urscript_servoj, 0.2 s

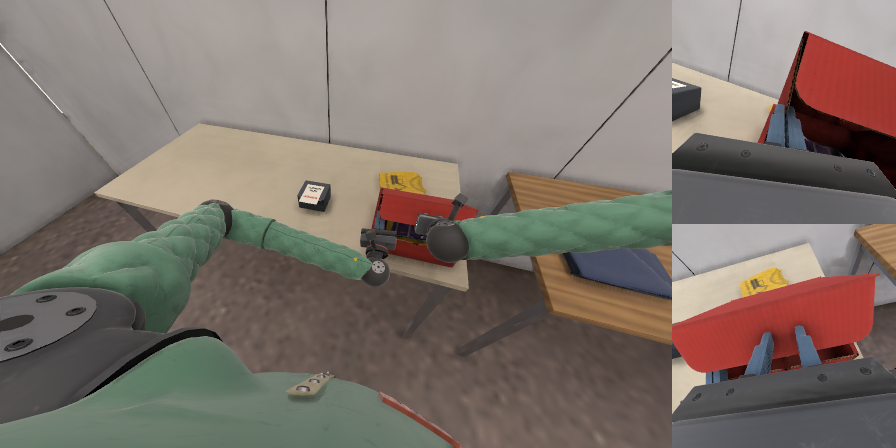R joints 97 41 -124 136 14 -83 114, 657 -121 217, 84 1 -54, 1 -100 0, 32. L joints 54 32 -98 117 -48 -98 104, 690 33 151, 98 11 15, 9 -99 11, 2. Torso joints 762. Base. Head 17 49. Camera 138 22 718, 62 20 -76, 29 -96 0
servoj([1.6930, 0.7193, -2.1574, 2.3823, 0.2423, -1.4557, 1.9823]) # right
rq_move(181) # right
servoj([0.9384, 0.5647, -1.7135, 2.0440, -0.8403, -1.7053, 1.8156]) # left
rq_move(250) # left
set_torso([0.762])
set_base([0.000, 0.000, 0.0000])
set_head([0.2995, 0.8491])

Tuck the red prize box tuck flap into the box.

servoj([1.6938, 0.7198, -2.1566, 2.3847, 0.2455, -1.4584, 1.9799]) # right
servoj([0.9372, 0.5657, -1.7141, 2.0453, -0.8435, -1.6988, 1.8245]) # left
rq_move(195) # left
set_base([0.000, 0.000, 0.0001])
set_head([0.2969, 0.8492])
